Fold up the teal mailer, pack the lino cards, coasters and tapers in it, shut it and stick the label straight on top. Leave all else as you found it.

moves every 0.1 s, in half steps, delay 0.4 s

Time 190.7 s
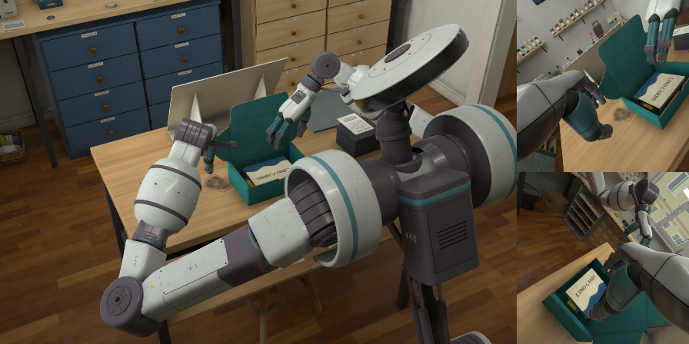C538 R515766637478597505430488429081t521502654i530605655m506602654e637768631 L457762605500598522497522402052t521478653i530406654m506406654e422765471

R519482512503486509500t500510500 L498490513508536506500
R517482513503486509500t500503500i500495500m500498500 L498490513506536506500
R519484512503488508500t500499500i500499500m499500500 L498488513506536506500
R519484512505488507500t500501500i500501500 L498488513506536506500
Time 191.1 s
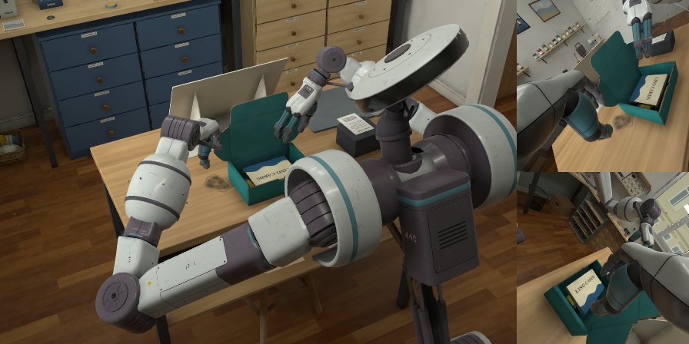C538 R519762639472596505438486423060t521515654i530596655m506595654e640767631 L457760608502596526470526408052t521478653i530406654m506406654e420762472

R519484512505488507500t500503500m500501500 L498488513506536506500
R517484511503488508500 L498488513506536506500
R519484510503488508500 L498490513506534506500
R517484513503488508500 L498490513505534507500
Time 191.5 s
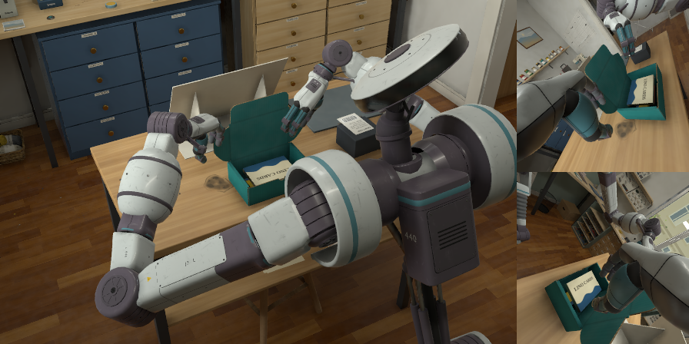C538 R523758642465594505447484417055t521518654i529593655m505594654e642766631 L456757611505595531445528421052t521478653i530406654m506406654e419761476

R516484522501492504500 L500490513505536507500
R518484532501496502500 L499486515506536506500
R515484537 L499488515506536506500
R516484539 L498490513505536507500
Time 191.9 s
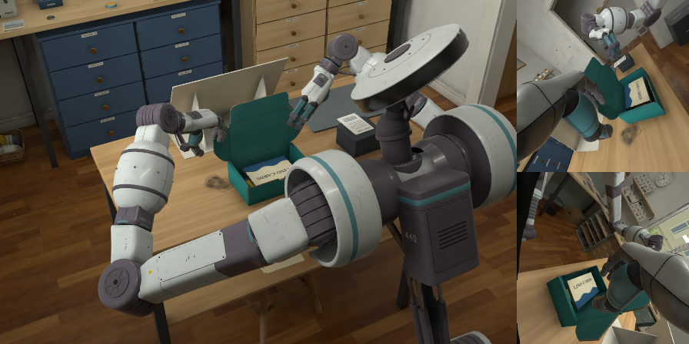C538 R526755644459591503456483412053t521521654i530594655m506594654e644765632 L456755614508594534425528440052t521478653i530406654m506406654e419762485

R516484539 L498490513505534507500
R516484539 L496488514505534509500
R516486539 L499488515505536509500
R514486540 L499488515506536506500
